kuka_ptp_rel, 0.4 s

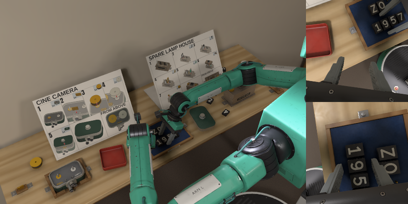R joints 66 -3 -86 78 -114 67 -2, 535 229 38, 5 38 -92, 99 -15 -1, 58. L joints 59 84 -67 120 -93 64 -8, 493 394 149, 26 -25 -93, -69 -72 1, 52. Torso joints 665. Base. Camera -171 884 1298, 53 -44 -73, -65 -76 -2

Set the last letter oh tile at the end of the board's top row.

R: PTP_REL {A1 3.13, A2 7.11, A3 2.60, A4 10.90, A5 -1.15, A6 4.76, A7 12.43}
L: PTP_REL {A1 0.02, A2 -0.04, A3 0.01, A4 0.01, A5 -0.03, A6 0.05, A7 0.05}
